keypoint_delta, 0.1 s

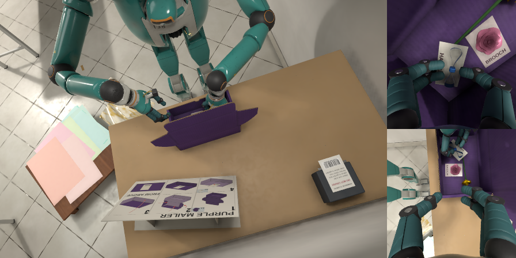R -274 856 381, 45 89 8, 24 -3 -97, 36, tips 0 -27 146, 12 26 146, -12 26 147. L -83 1005 399, -9 98 -16, -87 0 49, 24, tips 0 22 129, 12 -20 130, -12 -20 131. Base. Camera 1022, -17 93 32, 98 18 0

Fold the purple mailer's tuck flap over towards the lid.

R500500500501500496499500504t500501500i500500500m500500500 L502488503494500499502500495t500500500i500500500m500500500 B500500500
